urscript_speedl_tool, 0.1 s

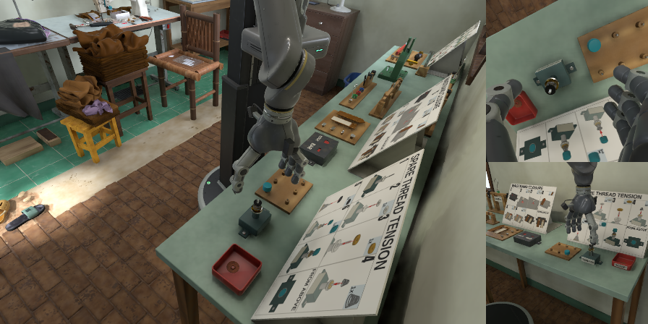R 92 467 500, -1 100 2, 89 0 45, 125, tips 0 -77 176, 30 72 178, 0 72 178, -30 71 178. Camera 603, 5 65 76, 100 -8 0

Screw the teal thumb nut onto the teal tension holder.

speedl(in_tool([0.029, 0.025, 0.030, 0.00, 0.00, -0.03]), a=5)
rq_move(71)
set_thumb([0.000, 0.022, -0.001])
set_index([0.000, -0.040, -0.002])
set_middle([0.000, -0.044, -0.003])
set_ring([0.000, -0.046, -0.003])
